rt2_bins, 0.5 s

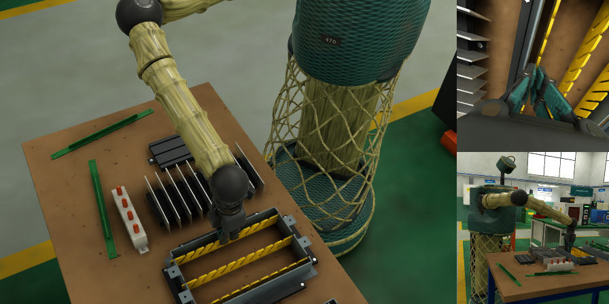R 795 -26 53, -3 -4 -100, 58 81 -5, 4. Base. Camera 1397 291 1166, -58 -30 -76, -46 89 0

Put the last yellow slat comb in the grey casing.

0 128 128 128 128 128 128 213 128 128 128
